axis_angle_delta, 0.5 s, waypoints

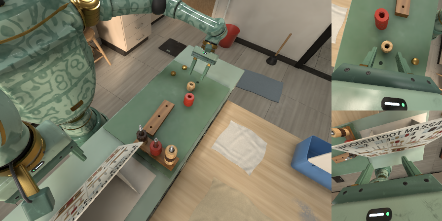R 476 -181 1191, 0 0 -100, 0 -100 0, 80. L 477 442 967, 1 -56 -83, -100 -2 0, 53. Base. Camera 678 -137 1552, -29 47 -84, 82 58 4

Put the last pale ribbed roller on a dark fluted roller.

right position: 0.0 0.0 0.0; rotation: 0.13 -0.99 -0.07 0.1
left position: 0.0 -3.1 -5.5; rotation: 0.84 0.53 0.08 0.2
base: 0.0 0.0 0.0
